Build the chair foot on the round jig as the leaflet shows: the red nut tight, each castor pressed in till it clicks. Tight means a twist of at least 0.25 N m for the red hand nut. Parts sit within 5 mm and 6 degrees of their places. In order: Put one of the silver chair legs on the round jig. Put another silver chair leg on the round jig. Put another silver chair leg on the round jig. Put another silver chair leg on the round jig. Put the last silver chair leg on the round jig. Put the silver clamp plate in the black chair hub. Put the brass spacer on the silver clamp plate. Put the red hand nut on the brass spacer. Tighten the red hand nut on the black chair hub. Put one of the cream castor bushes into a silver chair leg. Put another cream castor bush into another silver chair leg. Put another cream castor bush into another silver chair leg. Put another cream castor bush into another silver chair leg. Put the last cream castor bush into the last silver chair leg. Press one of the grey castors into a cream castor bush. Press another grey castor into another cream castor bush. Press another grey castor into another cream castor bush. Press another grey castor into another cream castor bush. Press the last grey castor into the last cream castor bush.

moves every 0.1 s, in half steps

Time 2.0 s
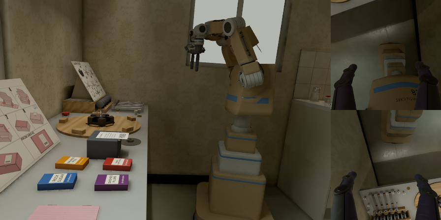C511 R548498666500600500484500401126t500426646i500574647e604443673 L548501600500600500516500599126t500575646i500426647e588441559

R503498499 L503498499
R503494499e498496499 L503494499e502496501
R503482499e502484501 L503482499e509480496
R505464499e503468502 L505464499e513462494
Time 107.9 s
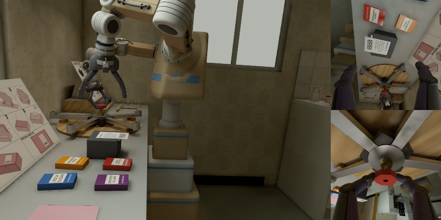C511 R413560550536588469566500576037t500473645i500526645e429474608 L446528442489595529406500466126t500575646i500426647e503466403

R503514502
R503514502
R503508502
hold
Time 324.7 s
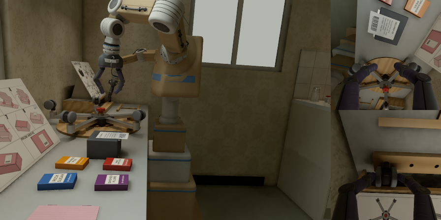C511 R386569712474597499507500400043t500471645i500530646e454481696 L445527468492598520408500460036t500526646i500474646e498461431

hold
Ri500452476
hold
R503478499500498500500
R504444498500496500500
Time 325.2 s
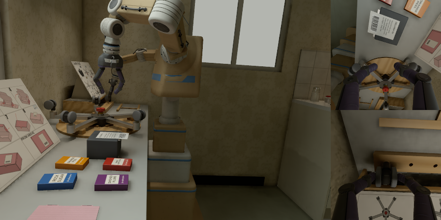C511 R386566712474597498508500400043t500471645i500530646e454480696 L445527468492598520408500460036t500526646i500474646e498461431

R514422480500478500500
R534418448500448500500
R552430421498424499500
R563446407498412499500
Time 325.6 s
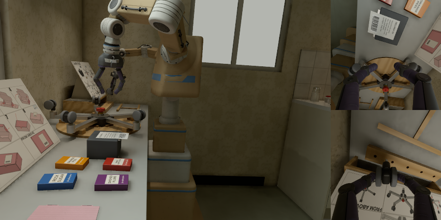C511 R394551700476596488546501411043t500471645i500530646e462472701 L445527468492598520408500460036t500526646i500474646e498461431

R564462401498408499500
R565472399498408499500
R566476397498406499500
R566480397498408499500
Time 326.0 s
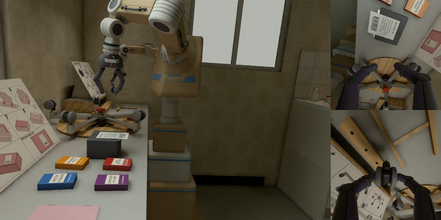C511 R407545679488596477591501458043t500471645i500530646e468470704 L445527468492598520408500460036t500526646i500474646e498461431

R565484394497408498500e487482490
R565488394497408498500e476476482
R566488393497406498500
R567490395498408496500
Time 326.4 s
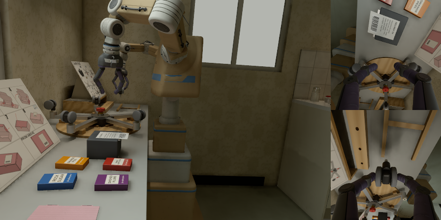C511 R421543657506596474597500523043t500471645i500530646e464466701 L445527468492598520408500460036t500526646i500474646e498461431

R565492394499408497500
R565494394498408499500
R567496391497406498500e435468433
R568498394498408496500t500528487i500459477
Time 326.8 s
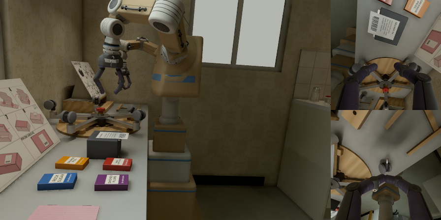C511 R434542635521596484562499578000t500492638i500503636e452460690 L445527468492598520408500460036t500526646i500474646e498461431

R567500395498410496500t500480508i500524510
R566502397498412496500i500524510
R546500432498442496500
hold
